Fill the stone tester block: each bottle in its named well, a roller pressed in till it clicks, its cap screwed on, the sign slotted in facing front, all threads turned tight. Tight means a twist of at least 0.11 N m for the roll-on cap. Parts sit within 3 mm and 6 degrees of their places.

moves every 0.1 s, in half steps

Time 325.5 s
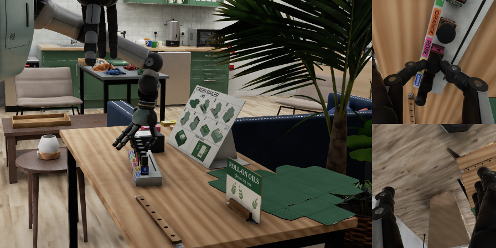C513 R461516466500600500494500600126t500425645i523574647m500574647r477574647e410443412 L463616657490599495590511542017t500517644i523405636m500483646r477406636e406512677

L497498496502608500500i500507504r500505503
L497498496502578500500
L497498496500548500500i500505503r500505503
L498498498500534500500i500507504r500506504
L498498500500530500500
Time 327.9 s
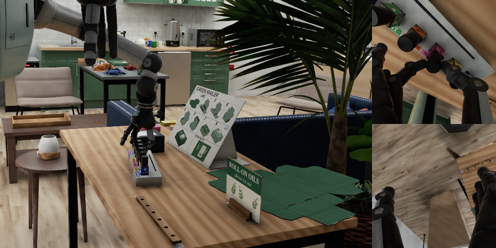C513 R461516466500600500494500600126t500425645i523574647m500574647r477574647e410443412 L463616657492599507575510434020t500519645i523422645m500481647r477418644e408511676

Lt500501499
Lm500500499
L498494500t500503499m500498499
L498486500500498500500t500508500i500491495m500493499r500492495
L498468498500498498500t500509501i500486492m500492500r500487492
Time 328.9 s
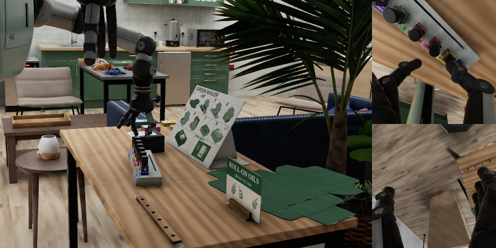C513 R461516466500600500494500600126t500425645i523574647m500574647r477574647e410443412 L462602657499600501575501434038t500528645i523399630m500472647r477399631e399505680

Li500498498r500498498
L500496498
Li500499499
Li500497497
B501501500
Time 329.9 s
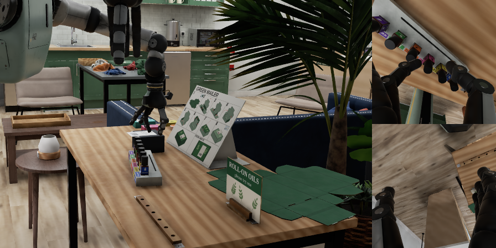C513 R472516475501600501494499600126t500425645i523574647m500574647r477574647e422443421 L473600666501600501575500434038t500528645i523400631m500472647r477398629e410504690

L503504506 B543530501
B537526500
B527519500
B515511500
hold
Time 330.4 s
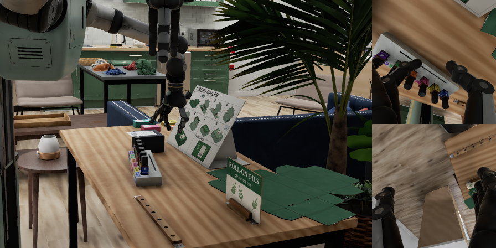C513 R491516490500600500494500600126t500425645i523574647m500574647r477574647e438444434 L491601681500600500575500434038t500528645i523400631m500472647r477398629e425504703

hold
hold
hold
hold
hold
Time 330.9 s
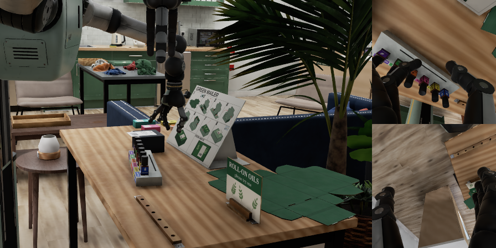C513 R490516489500600500494500600126t500425645i523574647m500574647r477574647e439443435 L491601680500600500575500434038t500528645i523400631m500472647r477398629e426504703

hold
hold
hold
hold
L509492479500494500500t500496500i500498498m500504500
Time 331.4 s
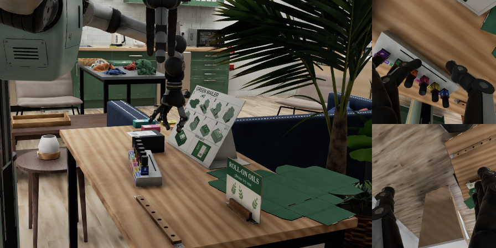C513 R489516489500600500494500600126t500425645i523574647m500574647r477574647e439443435 L490601680500600500576500435038t500528645i523400631m500473647r477398629e426504703

L524486454500486502500t500495500m500506500
L540486424502478502500t500495500
L549488398503470504500t500494498i500498498m500509497r500501501e592504467
L555490386501466504500t500499500i500497497m500502500r500499500e611486455
L557490385503464504500i500496496e617474442
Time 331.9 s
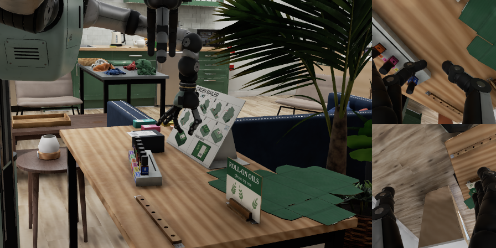C513 R490516489500600500494500600126t500425645i523574647m500574647r477574647e439443435 L502598659498600501588502453023t500522644i523401632m500481646r477398629e445505696

L557492381501464504500t500501501i500496496m500498501e618466429
L557492383501464504500e612454418
L557494385501464504500e604456407
L557496387501464504500e597462398
L557496385501464504500e584480394
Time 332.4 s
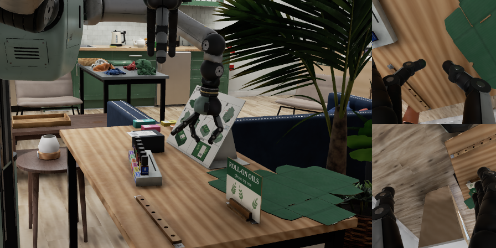C513 R490516489500600500494500600126t500425645i523574647m500574647r477574647e439443435 L518597627493600501599507486026t500523645i523401632m500479647r477397629e475494673

L557494387501466504500e570500392
L555496388499466504500e562506391
L555496386498464502500e551502384
L555498388498464502500e542510379
L554500392499466504500
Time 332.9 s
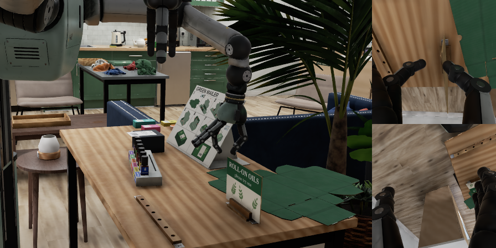C513 R490516489500600500494500600126t500425645i523574647m500574647r477574647e438443435 L536596592489599498597512523026t500523645i523401632m500479647r477397629e491494641

L549498402498470502500
L540498420498474500500
L525498448500482500500
L514496470500490500500
L505498489
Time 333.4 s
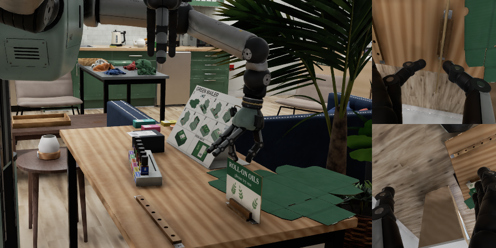C513 R490516488500600500494500600126t500425645i523574647m500574647r477574647e438443435 L544595576487599495591513540026t500523645i523401632m500479647r477397629e494499616

L500500500
hold
hold
hold
hold
L495498505
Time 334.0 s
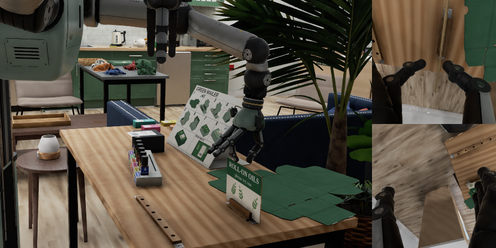C513 R490516489500600500494500600126t500425645i523574647m500574647r477574647e438443435 L545596575488599495591513540026t500523645i523401632m500479647r477397629e494499616

L495498507
hold
hold
hold
L502500502499498496500t500498500i500496497m500502500
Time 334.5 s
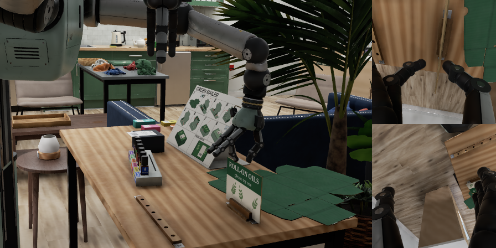C513 R490516489500600500494500600126t500425645i523574647m500574647r477574647e438443435 L545596576488599495591513540026t500523645i523401632m500479647r477397629e494499616

L508504503501498494500t500495500m500505500
L505514503501500496500t500494498i500498498m500509497r500501501
L498524500t500498500i500499498m500501500r500501500
L496528503t500498500i500499499m500501500
L496526503t500491497i500502502m500511496r500502502
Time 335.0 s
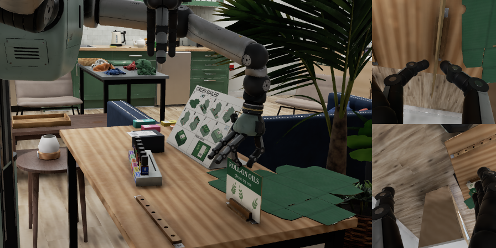C513 R490516489500600500494500600126t500425645i523574647m500574647r477574647e438443435 L546601576491599496591510541017t500519645i523398630m500484646r477399630e494502615

L496524503t500499500i500499499m500500501r500499499
L496518503t500496499i500501501m500504499r500500501
L496514503t500503501i500498499m500494502r500500499
L496510503m500496501r500498498
Lr500498498
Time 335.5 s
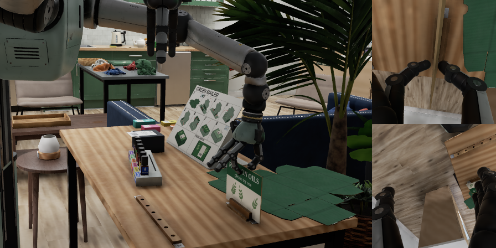C513 R490516489500600500494500600126t500425645i523574647m500574647r477574647e438443435 L546606576491599496591510541012t500516644i523397629m500486646r477399630e493506613

Lm500498501
Li500499499
hold
Lt500500501m500501500
Lt500496501m500505500
hold
Lt500495500m500505500
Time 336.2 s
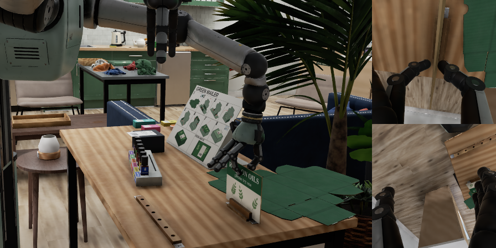C513 R490516489500600500494500600126t500425645i523574647m500574647r477574647e438443435 L546606576491599496591510541009t500515645i523399630m500488647r477397629e493506613

Lt500494500m500505500
Lt500494500m500505500
Lt500494500m500505500
Lt500498499m500502499
Lt500494497i500501500m500510495r500503502
Lt500489494i500503503m500519490r500506505
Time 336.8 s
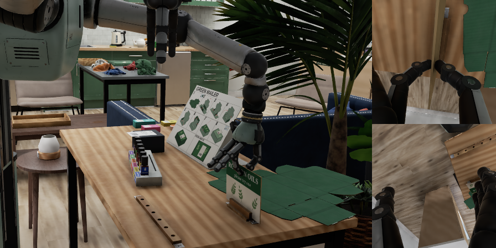C513 R490516489500600500494500600126t500425645i523574647m500574647r477574647e438443435 L546606576491599496591510541000t500509645i523399631m500492647r477398629e493506613

Lt500485492i500506505m500523487r500506505
Li500506505r500506505
Lt500485493i500507505r500506505
Lm500522488r500507505
Lt500486493i500504503r500507504
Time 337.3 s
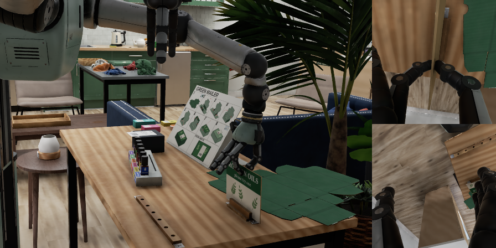C513 R490516489500600500494500600126t500425645i523574647m500574647r477574647e438443435 L546606576491599496591510541000t500508644i523410640m500493646r477407637e493506613

L496496503r500507504
L496484503r500507504
L495470505r500507504
L479462523r500507504
L460458546498502500500r500507503
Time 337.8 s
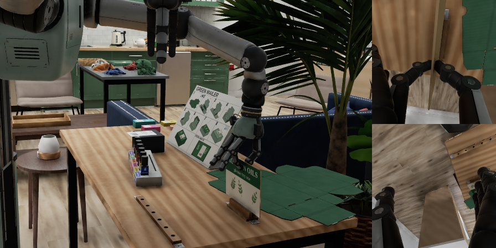C513 R490516488500600500494500600126t500425645i523574647m500574647r477574647e438443435 L545601577491599496591510541000t500508644i523411640m500493646r477418643e494502620

L439464573498504500500
L422478591498506500500e476474634
L416486598496508501500
L416488596496508503500
L414490594498506502500
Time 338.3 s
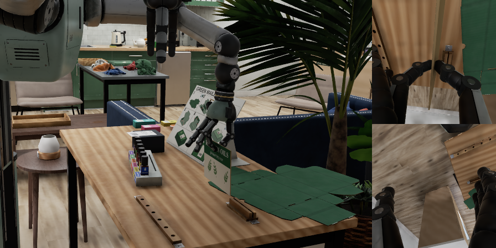C513 R490516489500600500494500600126t500425645i523574647m500574647r477574647e438443435 L525595601491599494593510535000t500508644i523411640m500493646r477423645e486496656

L416492594498506502500
L416492596498506502500
L416494596498506502500
L416494598498506500500e419490584
Re505496503 L416496598498508500500
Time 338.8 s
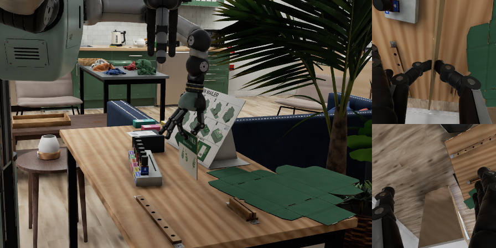C513 R490516489500600500494500600126t500425645i523574647m500574647r477574647e439443434 L502594628490599493595511530000t500508644i523411640m500493646r477423645e465494684

L418498596498508502500e407496571
L416498596500506502500e400496564
L420494596500506500500
L418500596500506502500
L427502585498506502500
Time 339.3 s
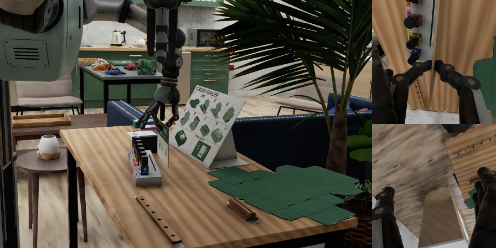C513 R490516489500600500494500600126t500425645i523574647m500574647r477574647e438443435 L480594654489599492596512523000t500508644i523411640m500493646r477423645e434494701

L439506571
L458508546500502500500
L475508526
L489504510
hold
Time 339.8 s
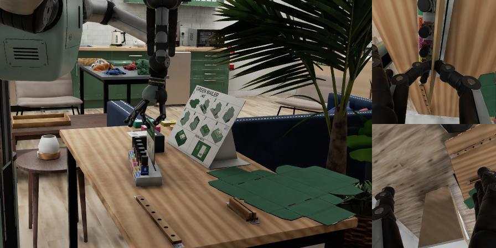C513 R490516489500600500494500600126t500425645i523574647m500574647r477574647e439443435 L470596666489599491597513521000t500508644i523411640m500493646r477423645e419496705

hold
hold
hold
hold
L500498498
L501498496
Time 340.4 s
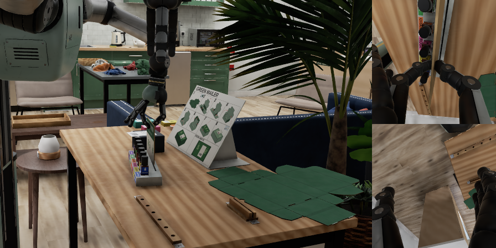C513 R490516489500600500494500600126t500425645i523574647m500574647r477574647e439443435 L470596666489599491597513521000t500508644i523411640m500493646r477423645e420496705

hold
L498498498500502500500
hold
hold
L500498500
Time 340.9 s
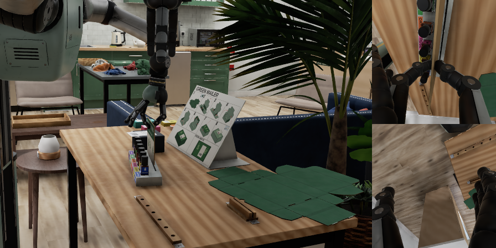C513 R490516489500600500494500600126t500425645i523574647m500574647r477574647e439443435 L470596666488599492597513520000t500508644i523411640m500493646r477423645e420496705

L506502499
L508504499500500502500
L508504499
L506504499500500502500
L502504500
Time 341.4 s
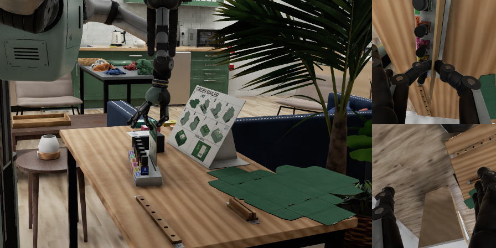C513 R490516489500600500494500600126t500425645i523574647m500574647r477574647e439443435 L472597666487599492597515520000t500508644i523411640m500493646r477423645e424496704

L498506500
L498508498
L498506500
L497504506
L495502509
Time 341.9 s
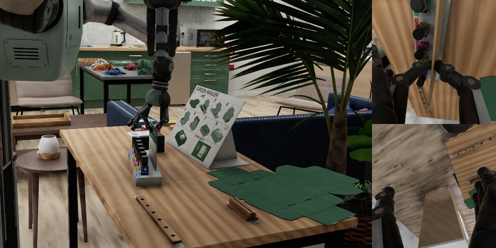C513 R490516489500600500494500600126t500425645i523574647m500574647r477574647e439443435 L472599667487599492597515520000t500508644i523411640m500493646r477423645e424496704

L495502509
L495500509
L497500506502500500500
L498502500504500501500
L497506494504500501500
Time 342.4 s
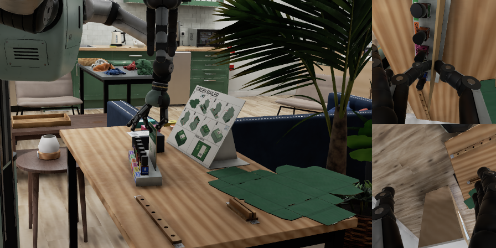C513 R489516489500600500494500600126t500425645i523574647m500574647r477574647e439443435 L472600668486599493597515520000t500508644i523411640m500493646r477423645e424497704

L499508492504500501500
L499508492504502501500
L499506492504502501500
L497506492503500504500
L497508492
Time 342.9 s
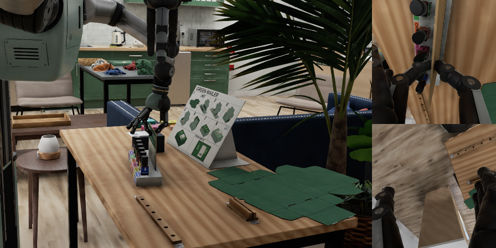C513 R490516489500600500494500600126t500425645i523574647m500574647r477574647e439443435 L472603667484599496597516520000t500508644i523411640m500493646r477423645e428497703

L497508494500500502500
L499506496500500502500e516496496
L499504496e514496496
Le508496499
hold
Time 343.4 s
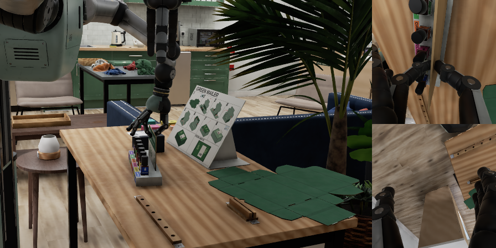C513 R490516489500600500494500600126t500425645i523574647m500574647r477574647e439443435 L472604666483598496596518520000t500508644i523411640m500493646r477423645e431496702

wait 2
Lt500492496m500514493
Lt500499499m500503499
Lt500501500m500499500
L498500500500502500500
Lt500501500
Lt500501500m500500499
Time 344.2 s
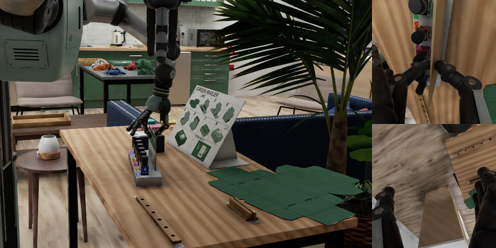C513 R490516489500600500494500600126t500425645i523574647m500574647r477574647e438443435 L472605666483598496596518519001t500509644i523411640m500491646r477423645e431496702

L498494498t500504500i500499499m500496500r500498499
L498490498500498500500t500509500i500493495m500491500r500489494
L498484498t500512500i500491493m500488500r500483491
L498480500i500492494m500491500r500485492
L498478498i500496497r500486491
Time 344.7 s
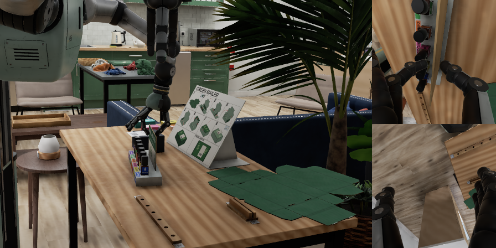C513 R490516489500600500494500600126t500425645i523574647m500574647r477574647e438443435 L472602666483598496596518520021t500520645i523406637m500481646r477408637e430496703

L498472498i500496497r500491493
L500462498i500496497r500494494
L500454498i500496496r500497497
L498452498i500496496r500497498
L498454498r500498498
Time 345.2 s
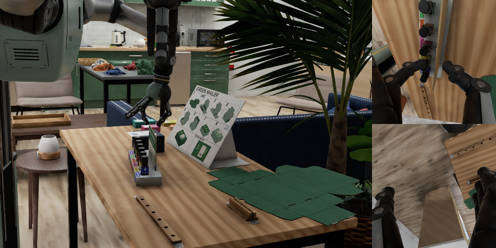C513 R490516489500600500494500600126t500425645i523574647m500574647r477574647e438443435 L472591666483598496596518520026t500523645i523403634m500479646r477401632e426494704

L498464498i500494495r500496496
L498474500r500497498
hold
L500496498
hold
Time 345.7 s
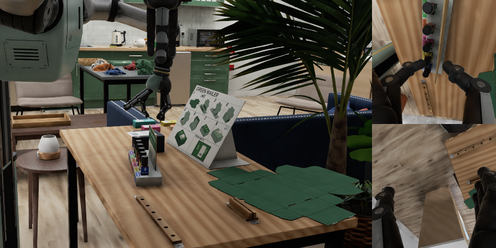C513 R490516489500600500494500600126t500425645i523574647m500574647r477574647e438443435 L472586666483598496596518520026t500523645i523398629m500479646r477398630e425493704

Lr500499499
L498496500500500498500t500503500m500497500
L496484499501500494500t500506500m500494500
L496472499502500488500t500509500m500491500e472488504
Re504496499 L496468499502500486500t500511500m500489500e470482504
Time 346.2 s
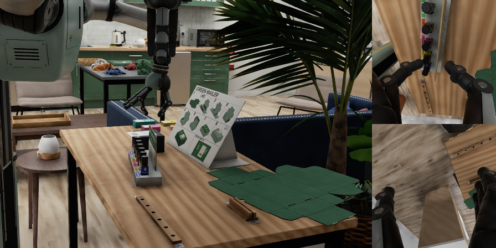C513 R490516489500600500494500600126t500425645i523574647m500574647r477574647e439443435 L472583666487599497597513520036t500527645i523397629m500474646r477399630e422492705

L498468498502500488500t500512500m500489500e472486504
L498468498504500487500m500491500e472490502
L498472498502500488500t500506500m500495500e474490502
L497478496501500492500e482494500
Re502500500 L499486496501500494500e492494501
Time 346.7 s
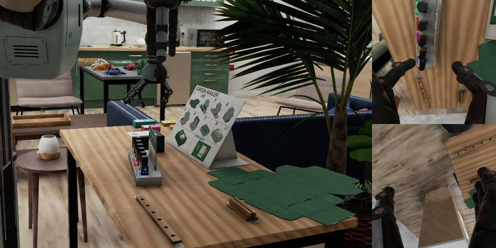C513 R490516489500600500494500600126t500425645i523574647m500574647r477574647e439442435 L472575666499600499598501520058t500539645i523397629m500463646r477399630e414490705

hold
hold
L496498499
hold
hold
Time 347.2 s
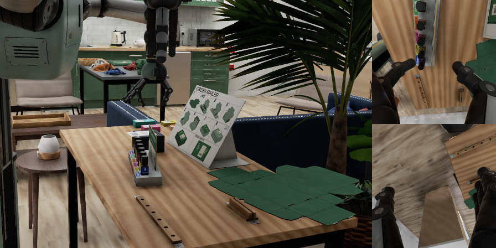C513 R490516489500600500494500600126t500425645i523574647m500574647r477574647e439443435 L472575666500600500598500521059t500539645i523397629m500463646r477399630e413490706

hold
hold
hold
hold
hold
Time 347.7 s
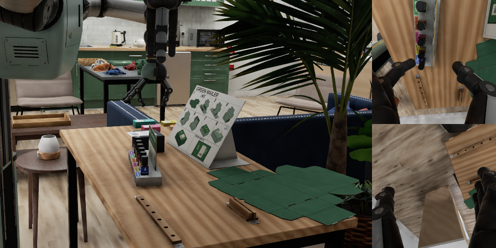C513 R490516489500600500494500600126t500425645i523574647m500574647r477574647e439443435 L472575665500600500598500521059t500539645i523397629m500463646r477399630e413490706

done
